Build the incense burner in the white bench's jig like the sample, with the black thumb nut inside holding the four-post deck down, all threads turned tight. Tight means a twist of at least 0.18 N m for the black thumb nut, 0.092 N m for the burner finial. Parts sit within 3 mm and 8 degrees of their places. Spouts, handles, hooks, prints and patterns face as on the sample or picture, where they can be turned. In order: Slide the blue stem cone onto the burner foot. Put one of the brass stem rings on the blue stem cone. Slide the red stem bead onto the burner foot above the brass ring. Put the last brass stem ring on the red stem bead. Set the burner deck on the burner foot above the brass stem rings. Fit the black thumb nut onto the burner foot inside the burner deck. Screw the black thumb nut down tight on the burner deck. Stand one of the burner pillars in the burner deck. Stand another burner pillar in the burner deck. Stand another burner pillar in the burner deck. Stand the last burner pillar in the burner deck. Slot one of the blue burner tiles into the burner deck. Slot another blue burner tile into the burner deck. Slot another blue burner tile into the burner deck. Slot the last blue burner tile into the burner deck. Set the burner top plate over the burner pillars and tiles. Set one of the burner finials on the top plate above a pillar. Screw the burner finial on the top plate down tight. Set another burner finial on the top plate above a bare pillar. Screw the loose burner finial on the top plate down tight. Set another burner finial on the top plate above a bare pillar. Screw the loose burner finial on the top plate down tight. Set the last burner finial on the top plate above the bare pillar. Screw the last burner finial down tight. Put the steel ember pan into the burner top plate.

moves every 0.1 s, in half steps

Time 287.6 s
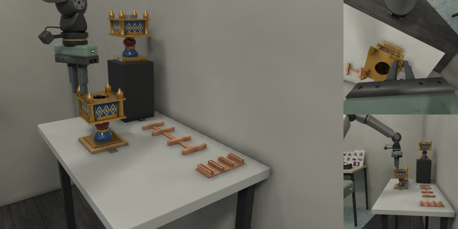C518 R435551450500600500410500543027e382453387

hold
hold
R500500500500482500500
R500500500500442500500
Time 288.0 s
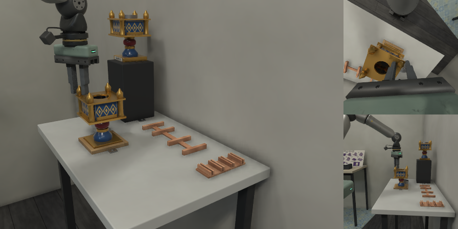C518 R435551450500600500405500533026e383453387

R500500500500408500500
R501498498500394500500
R500498500500392500500
R500500500500392500500
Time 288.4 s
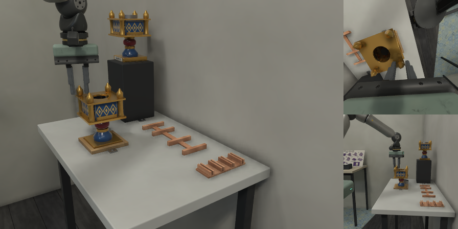C518 R435551449500600500411500455026e387452384

R500500500500392500500
R500500500500394500500
R500500500500394500500
R500500500500392500500e509500495
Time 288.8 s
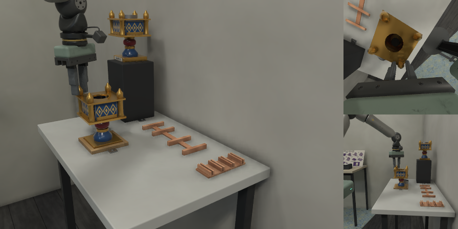C518 R435551449500600500471500404026e390452382

R500500500500394500500
R500500500500394500500
R501500498500392500500
R500500500500392500500
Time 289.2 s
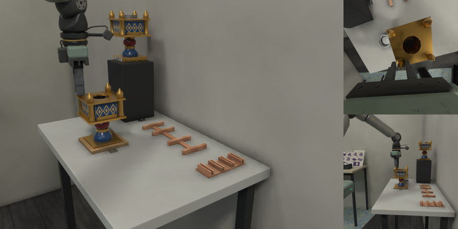C518 R435551449500600500550500413026e393451380

R500500500500394500500
R500500500500394500500
R500500500500392500500
R500500500500392500500
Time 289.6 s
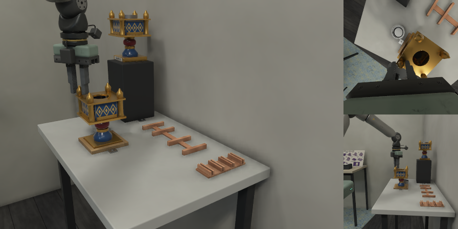C518 R435551449500600501597500476026e396451378

R500500500498392499500
R500500500498394499500
R500500500500394500500
R500500500500392500500
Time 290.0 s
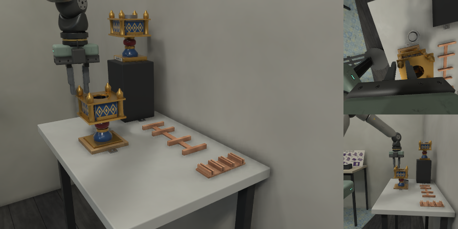C518 R436551449500600500584500554026e400451377

R500502500500392500500
R500502500500394500500
R500500500500394500500
R500500500500392500500
